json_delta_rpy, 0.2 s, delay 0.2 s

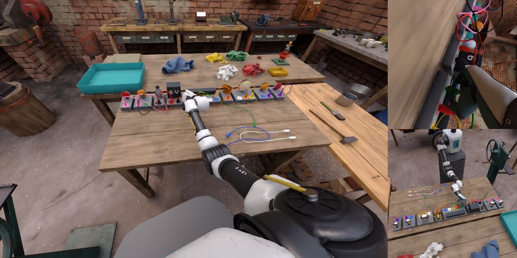R 756 -310 847, 67 -56 -48, 65 76 1, 1, tips 15 36 105, 18 58 108, 6 45 63, -10 43 56, -22 42 51. Base. Camera 98 -32 1391, 57 -27 -77, -39 -92 3

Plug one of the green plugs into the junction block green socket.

{"arm": {"position": {"x": 1.5, "y": -1.0, "z": 1.3}, "grip": 0.00, "thumb": {"thumb_x": 0.4, "thumb_y": 2.1, "thumb_z": -1.5}, "index": {"index_x": 0.4, "index_y": -1.7, "index_z": -1.8}}}
